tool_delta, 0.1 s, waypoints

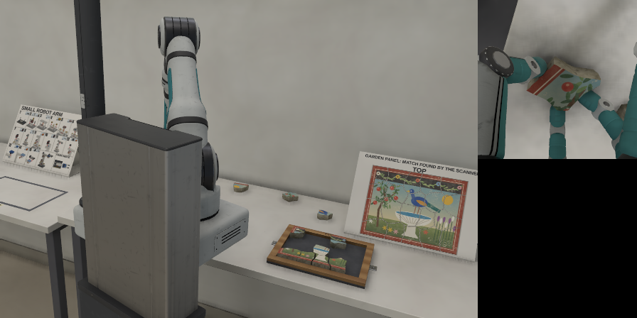R -184 724 1296, 0 100 0, 77 0 64, 45, tips 0 -31 146, 108 -35 134, 18 25 146, -18 25 146, -108 -35 134. Base. Camera 746, 2 33 94, 100 -5 0

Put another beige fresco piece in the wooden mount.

R493507467499500499485t500508497i494502505m496495498r505494497l507502506 B500500500
